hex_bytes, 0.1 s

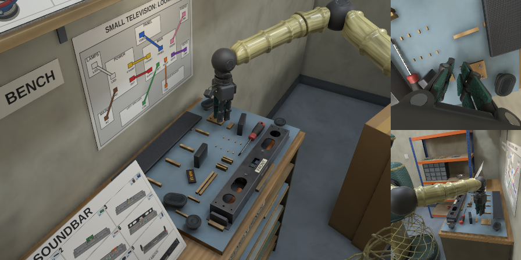R 96 812 1109, 0 100 -2, -39 2 92, 18. Base. Camera 897, 0 62 78, 100 1 0

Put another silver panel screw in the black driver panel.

7A08DF81D7FA7F766BD7A800800800
